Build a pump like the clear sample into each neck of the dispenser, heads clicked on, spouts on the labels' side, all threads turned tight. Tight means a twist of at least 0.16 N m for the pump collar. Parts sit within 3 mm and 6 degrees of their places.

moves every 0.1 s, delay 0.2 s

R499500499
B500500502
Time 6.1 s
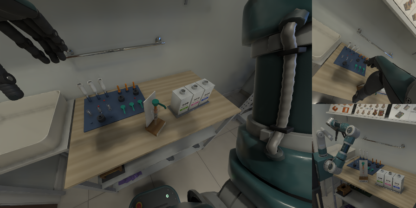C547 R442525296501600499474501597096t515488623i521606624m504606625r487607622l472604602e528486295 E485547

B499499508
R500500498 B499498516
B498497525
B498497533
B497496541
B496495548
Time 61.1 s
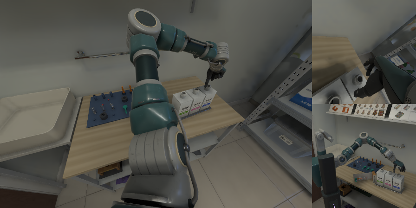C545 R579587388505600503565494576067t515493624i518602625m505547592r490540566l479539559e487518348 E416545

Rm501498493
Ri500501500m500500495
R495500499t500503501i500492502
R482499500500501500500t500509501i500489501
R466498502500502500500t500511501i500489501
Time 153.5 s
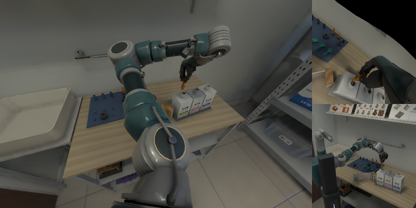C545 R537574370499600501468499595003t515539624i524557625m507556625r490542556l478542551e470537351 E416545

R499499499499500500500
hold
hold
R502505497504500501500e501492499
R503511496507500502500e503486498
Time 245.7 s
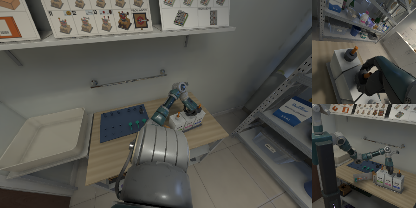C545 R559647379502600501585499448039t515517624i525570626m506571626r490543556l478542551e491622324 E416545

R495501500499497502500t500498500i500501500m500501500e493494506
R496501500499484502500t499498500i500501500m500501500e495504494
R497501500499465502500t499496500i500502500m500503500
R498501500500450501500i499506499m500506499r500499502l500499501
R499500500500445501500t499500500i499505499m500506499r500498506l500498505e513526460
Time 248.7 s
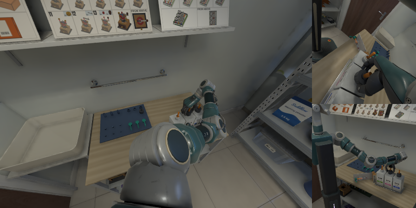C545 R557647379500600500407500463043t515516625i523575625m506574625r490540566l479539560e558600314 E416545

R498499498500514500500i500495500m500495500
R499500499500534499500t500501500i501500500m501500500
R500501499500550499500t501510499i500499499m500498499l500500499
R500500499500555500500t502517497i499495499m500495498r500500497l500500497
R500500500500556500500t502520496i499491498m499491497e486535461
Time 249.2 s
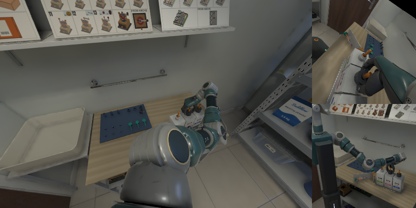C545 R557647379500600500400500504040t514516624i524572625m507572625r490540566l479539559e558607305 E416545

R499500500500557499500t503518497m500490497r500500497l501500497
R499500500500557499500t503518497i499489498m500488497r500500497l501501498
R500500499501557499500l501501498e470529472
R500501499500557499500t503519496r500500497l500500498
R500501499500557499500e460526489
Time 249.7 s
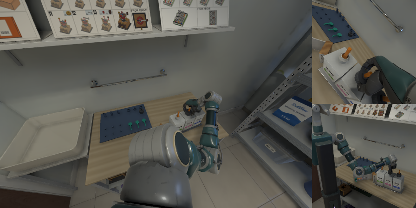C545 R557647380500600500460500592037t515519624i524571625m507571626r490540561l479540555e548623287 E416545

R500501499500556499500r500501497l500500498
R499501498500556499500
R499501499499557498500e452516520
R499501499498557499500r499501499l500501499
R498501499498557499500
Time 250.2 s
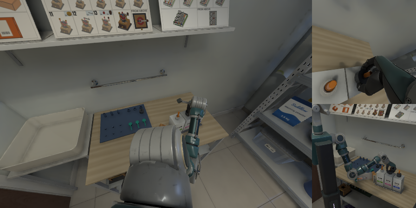C545 R558647380499600501548500588037t516518624i524571625m507571625r491541558l479540553e526635287 E416545

R498501498499557499500
R498501498499557498500r500501499l500501499
R498501499498556499500
R498500499498556499500e466477555
R497500500498556500500e455465563
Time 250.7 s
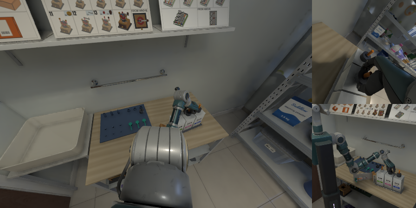C545 R559647380500600501600500505037t515518624i524571625m507571625r490542556l478542551e506633306 E416545

R496500500498542500500e462466552
R496500500498521500500e482479528
hold
hold
Rt503518497i498490498m499489496r500501500
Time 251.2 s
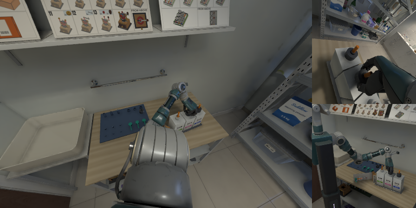C545 R559647379501600500586500448037t515519624i524571625m506571626r490542556l478542551e492622324 E416545

R498500500500498501500t501509499i499495499m500495498e498497503
Rt499500500i501500500m501500500r500499500e495496504
R497500500500498500500t499499500i500501500m500501500r500499500e493496505
R498500500499494500500t499498500i500501500m500501500e493498502
R498500500499477501500t500498500i500501500m500502500
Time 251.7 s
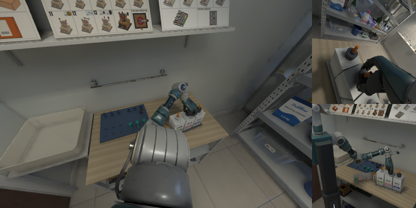C545 R559647379501600500587500450041t515518624i525574626m506574626r490542556l478542551e490621325 E416545

R499501500500458501500t500497500i500502500m500503500
R499500500501447501500i499505500m500506500r500498502l500500502e506526461
R500500500501444501500t500499500m500505499r500499506l501498505e518526459
R500500500500444501500m500502499r500499506l500499503e531523459
R501500499500444501500i500500499m500499500l500498505
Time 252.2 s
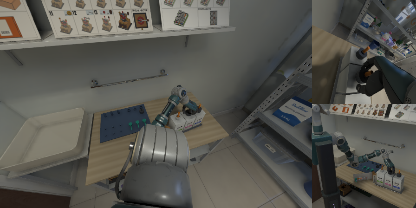C545 R559647380500600500598500517049t515515624i524579626m506579626r490540559l478541553e491631311 E416545

R501499499501443501500i500499500r500500502l500499504
R500499499501443501500m500499500r500500502l501499503
R500499499501443501500r500500502
R500499499501443502500r500500502l500500501
R500499499501443502500r500500502l500500501
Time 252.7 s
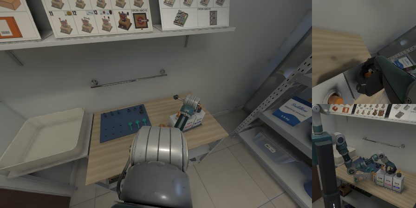C545 R558647380501600499537500593049t515515624i524578626m506578625r490540564l479539559e513636295 E416545

R499499499501443502500
R499499499500443502500e550477509
R498499499500443501500
R498498500500443501500e546466521
R498498499500443502500e550457521
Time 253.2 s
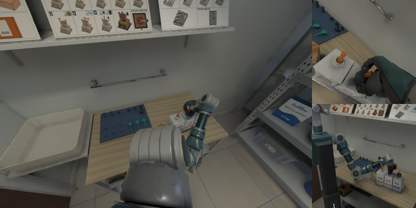C545 R557648380501600500441501580049t515515624i524578626m506578625r490540566l479539560e539627295 E416545

R499497499500443502500e547450526
R499498498500444501500
R498498498500443501500
R498498498499447501500e509459540
R499498498499466500500
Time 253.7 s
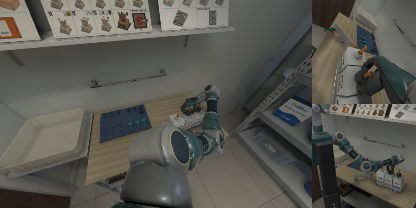C545 R556648380500600501402500482049t515514624i524578626m506578625r490540566l479539560e557606308 E416545

R500498498t499501500
R499498498500498500500
hold
Rt500503500i500497500m500497500
R499500499500501500500t500505500i500494500m500495500
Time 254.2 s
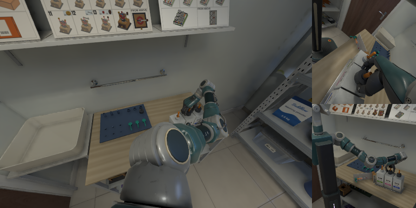C545 R557647379500600500408500462048t515515624i524578626m506578625r490540566l479539560e559599314 E416545

R498500499500502500500m500495500
Rt500499500i500494500m500495500
R498499498500505500500i500494500m500495500
R499500499500522500500i500499500m500495500
R500500499500541499500t501502500i500498500m500499500
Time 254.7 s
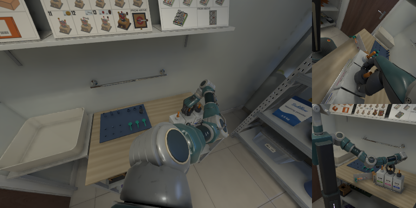C545 R557647379500600500405500469041t514515625i524571626m506571625r490540566l479539560e559599313 E416545

R500500499500553499500t501509499i499495499m500498499r500500499l500500499
R500501499501556499500t501516498i499491498m500494498r500500497l500500497
R500501500501557500500t502520496i498488497m500490496l501500497
R501501500500557500500r500500497
R501501499500557499500t503519496i498488497m499489497r500500497l501501498e476530467
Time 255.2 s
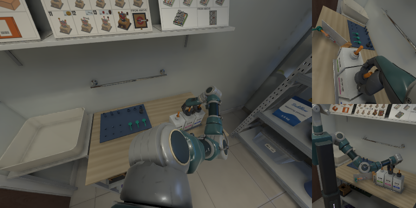C545 R557647380500600500419500559037t514518624i524570626m507571625r490540563l479539557e556614294 E416545

R501501499500557499500l500500498
R501501499500557499500i498487497r500500497l500500498e465528482
R501501498500557499500r500500497l500500498
R500501498500557498500e456524503
R500501498499556498500t501519496r500501498l500501498
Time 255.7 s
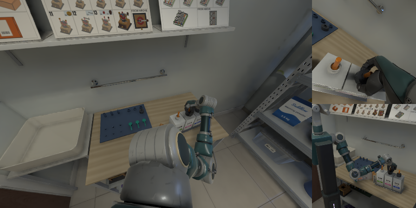C545 R558647380499600500498500600037t515518624i524570626m506570625r491540559l479540554e541628282 E416545

R500501498499556499500
R500501498499557499500
R499501498498557499500t500519496r499501499l500501499
R498501498498557499500
R498501498498557499500
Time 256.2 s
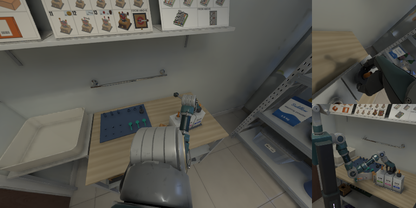C545 R559647380499600501589500546037t515518624i524570626m506570625r490541557l478541552e518636293 E416545

R498501498498557499500r500501499e463484552
R497500499498556499500e451474560
R497500499498552499500e448464563
R496500499498534500500
R496500499499513500500e488486519
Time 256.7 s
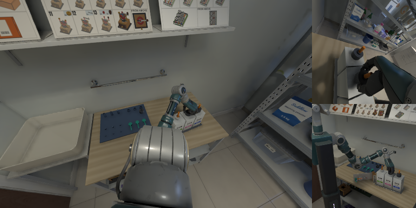C545 R559648379500600501588500453037t513518624i524570626m506570625r490542556l478542551e496626320 E416545

hold
hold
R499499499500500500500
hold
hold
hold
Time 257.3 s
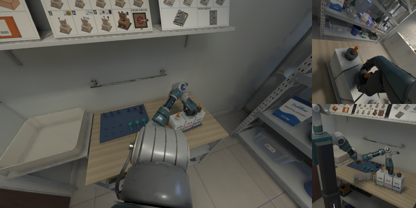C545 R559647379501600501586499448037t514518624i524570626m506570625r490542556l478542551e492623324 E416545

R499499499500500500500
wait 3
Rt502519497i498489497m500491497
R498500499500499501500t501509499i499494499m500495499e497497503
R496500500499498501500t500499500i501500500m500500501e494496505
R496500500499498501500i500501500m500501500e493495505
R497501500500494501500t499498500i500501500m500501500e493498501
R498501500500477501500t499498500i499501500m500501499
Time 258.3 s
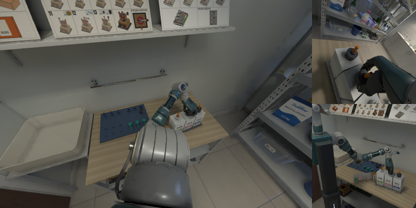C545 R559647379500600500586500450040t515517624i525572626m506572626r490542556l478542551e490622325 E416545

R498501499500459501500t500496500i499502500m500502500
R499501499501448500500i499507499m500506499r500498503l500499503
R500501500501444501500t501500500m501506499r500498506e514525459
R500500500501443501500t501502500r500500505l501497504
R501499499501443501500i500500499m500501500r500500503l501498503
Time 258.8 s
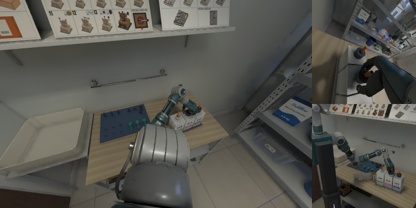C545 R559648380500600500598501517051t514513624i524579626m506578625r490540559l478541554e491631311 E416545

R501499499501444501500i500498500m500499500r500500502l501499503e541512468
R501499499501444501500r500500502
R501499499501444501500m500499500r500500502l500500502
R500499499501443501500r500500502
R499499499501443502500r500500502l500500502
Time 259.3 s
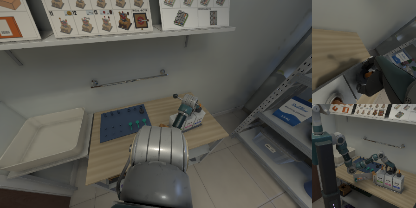C545 R558648380500600499546501589049t515515624i524579625m506579625r490541564l479539557e512636295 E416545

R499499499501444502500
R499499499501444502500
R499499498500443502500
R499498498500443502500
R498498499500444501500e547459523
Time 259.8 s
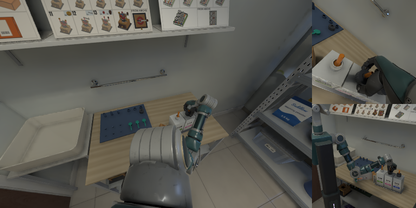C545 R557648380501600500449501586048t515515624i524578625m506579625r490541566l479539560e539627295 E416545

R498498499500444501500e547452525
R499498498500444501500
R499498498500444501500
R498498498500447501500
R499498498499466500500
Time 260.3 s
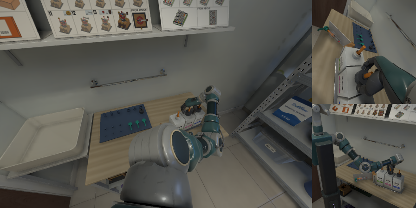C545 R557648380500600501400500502049t515515624i524578625m506579625r490541566l479539560e557606308 E416545

R499498498499487500500
hold
R499499498500500500500
hold
Rt500503500i500497500m500498500
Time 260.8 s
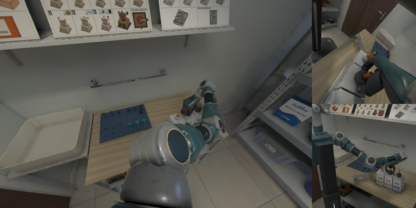C545 R557647379500600500407500462049t515515624i524578625m506579625r490541566l479539560e557600314 E416545

Rt500505500i500495500m500495500
R499499499500501500500t500501500i500495500
R499499499500502500500t500499500i500495500m500495500
R498499499500506500500t500499500i500495500m500495500
R498500499500522499500i500498500m500495500
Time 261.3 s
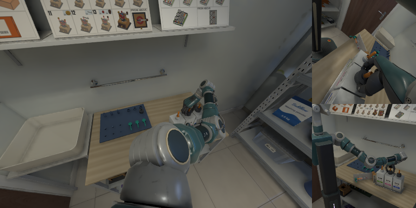C545 R557647379500600500407500463043t515516624i524573625m506573625r490541566l479539560e557600314 E416545

R499501499500541499500i500501500m500495500
R500501499501553499500t501504500i500498500m500499500
R501500499501556500500t501511499i499494499m500496499r500500498l500501498
R501500499500557500500t502518497i499491498m500492497r500500497l501500497e482533463
R501500500500557499500t502519496i499490497m500490496l501500497
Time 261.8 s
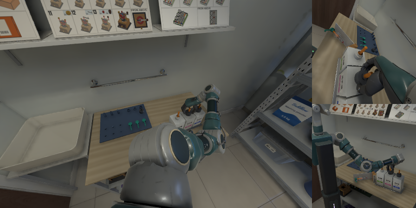C545 R557648380500600500405500532040t514516624i524571626m506571626r490541565l479539559e556612299 E416545

R500500499500557499500t502517497r500500497l501501497
R500500499500557499500r500500497l501500497e468530475
R500500499500556499500r500500497l500500498
R501500499500556499500r500500497l500500498e457525494
R500501498500557499500
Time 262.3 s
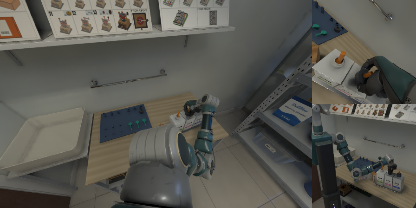C545 R558648380499600499477500597038t514518624i524571625m507571625r490541560l479539554e541628285 E416545

R500501498500557498500r500501497l500501498
R500501498499557498500
R499500498499557499500
R499500498499557499500r499501499l500501499
R499500499498556499500
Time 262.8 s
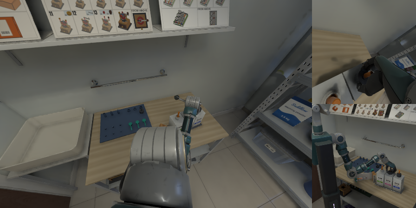C545 R559648380499600501571500570038t515518624i524571625m507570625r490541557l479540552e517636291 E416545

R498500499498556499500
R498500499499556499500
R498499499499557498500e467473555
R498499500498553499500e461464560
R497499500498534500500e473470543
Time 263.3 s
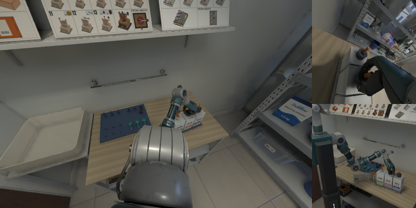C545 R559648380500600501597501477038t515517624i524570625m507570625r490542556l478541551e499629314 E416545

R497499500499513500500
Rt507516497i498490498r500501499l500501500
hold
Rt503513498i499492499m499492498
Rt499504499i500497499m500497499l500499500e498497504
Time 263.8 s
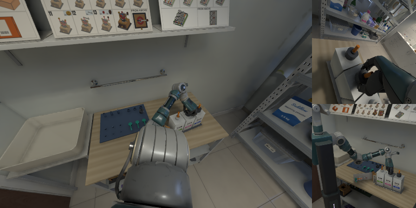C545 R559648379500600501586500449038t515518624i524571625m507571625r490543556l478542551e492622324 E416545

R498499500500498500500t498499500i500500499m500501500r500499500e494496505
Rt498498500i500501500m501501500e493495505
R498499500500495500500t499498500i500501500m500502500
R499500500500480501500t499497500i500501500m500502500
R500500500500463501500t500497500i500502500m500503500
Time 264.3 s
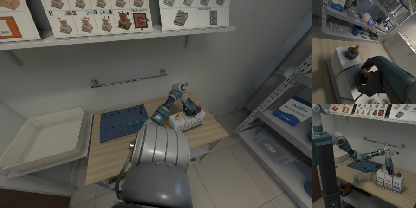C545 R559648379500600500589500454043t513516624i525575625m507575626r490542556l478541551e489622325 E416545

R500500499500453501500t500498500
R500500499500450500500m500501499
R500500499500450500500t501501500i500502500m500502499r500498502l501499503
R500500499501450501500r500499506
R500500499501449501500i499502500m500501500l501498504e532515470
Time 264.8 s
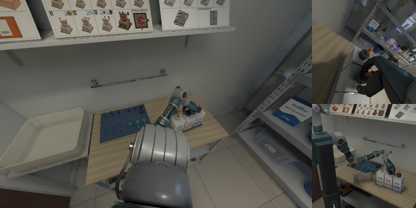C545 R559648380500600499596500528048t514514624i525576625m507577625r490541557l478541552e492632309 E416545

R501499499501449501500r500500503l501499504
R501499499501449501500t501501500r500500502l500500504
R500499499501450501500r500500502
R499500499501450501500r500500502l500500502
R499499499500453502500r500500502
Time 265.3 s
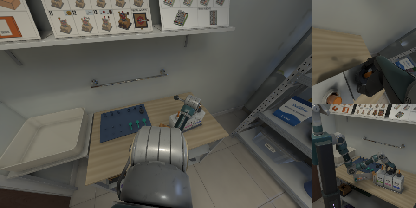C545 R558648380501600500537500593048t515515624i524578625m507578625r490541563l478539558e511636295 E416545

R500499498500469502500r500500502l501500501
Rr500500502
R498500499
hold
Rt500503500i500497500m500498500
